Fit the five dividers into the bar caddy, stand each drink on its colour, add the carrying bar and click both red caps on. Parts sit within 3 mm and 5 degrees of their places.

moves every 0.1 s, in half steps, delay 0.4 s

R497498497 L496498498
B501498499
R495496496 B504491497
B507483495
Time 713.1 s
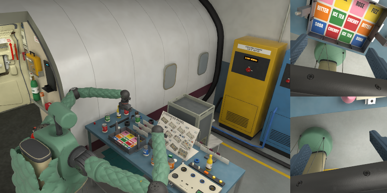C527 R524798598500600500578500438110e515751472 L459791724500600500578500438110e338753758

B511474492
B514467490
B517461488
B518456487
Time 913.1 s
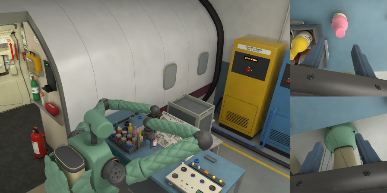C527 R510801630500600500570500429060e583711533 L524813697500600500549500413050e408772743

L505540502
L500528500499500497500
L498516499
L498508499
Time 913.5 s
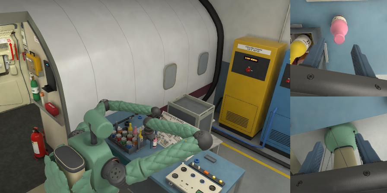C527 R510801630500600500570500429060e583711533 L526819698500600500549500413050e409775742

hold
hold
L498496499500500500460
L498496499500500500460
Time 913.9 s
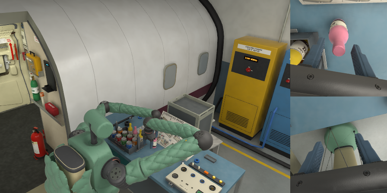C527 R510801630500600500570500429060e583711533 L527826699500600499549499413050e408779742

L498496499500500500460
L499498497500500500466
hold
hold
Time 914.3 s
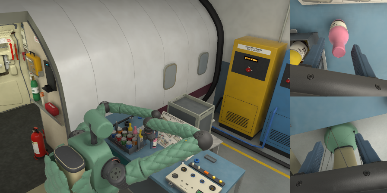C527 R510801630500600500570500429060e583711533 L527827699500600499549499413044e408779742

hold
hold
L498476499
L496450498e510476498
L496422500
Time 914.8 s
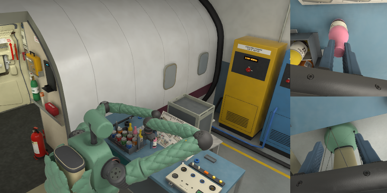C527 R510801630500600500570500429060e583711533 L527827699500600500549500413016e409779742

L493402501
L487396505
L480398511e496454498
L471398520
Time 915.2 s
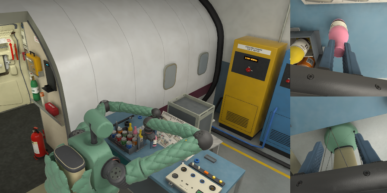C527 R510801630500600500570500429060e583711533 L527820699500600499549499413016e409777742

L462408526
L448422536e461472504
L436436543e439450503
L427454550e426460503
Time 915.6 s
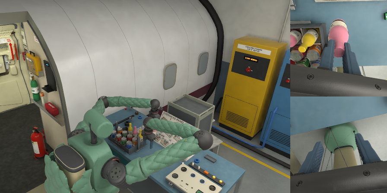C527 R510801630500600500570500429060e583711534 L523798701500600499549499413016e407766743

L420468556e421490505
L419486557e421510505
L421494558502500501500e424512503
L418498559
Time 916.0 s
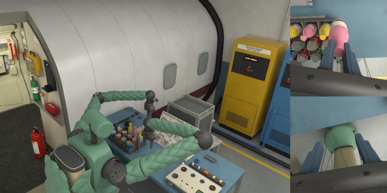C527 R510801630500600500570500429060e583711534 L512782710500600499549499413016e395757743

L420496556
L420494556
L417494557e429514492
L418496555e428512489
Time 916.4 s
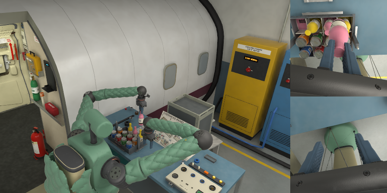C527 R510801630500600500570500429060e583711534 L493780723501600500549500413016e375755744

L420498554e435514488
L425516554e438520487
L435538545e442526487
L455562530e460530491
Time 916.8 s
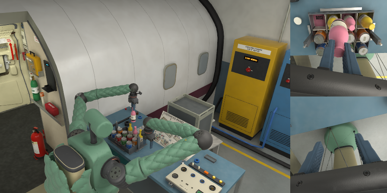C527 R510801630500600500570500429060e583711533 L475780736500600500549500413016e356759743

L475574517e474532495
L491562505e494524499
L496548498e502516501
L500520496
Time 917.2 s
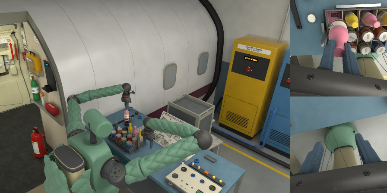C527 R510801630500600500570500429060e583711533 L460787748500600500549500413016e339763739

L500502496
hold
hold
hold
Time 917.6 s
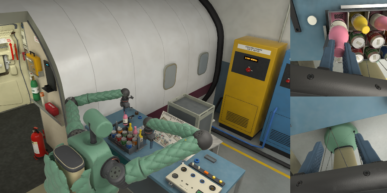C527 R510801630500600500570500429060e583711533 L458800749500600500549500413016e334768738

hold
hold
L502494495
hold
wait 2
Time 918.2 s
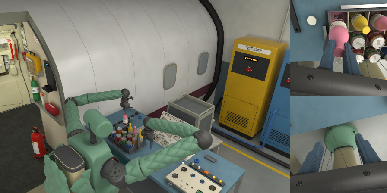C527 R510801630500600500570500429060e583711533 L458801749500600500549500413016e334768738

L499514497
L499534497
L499550497497500501500
L499558497
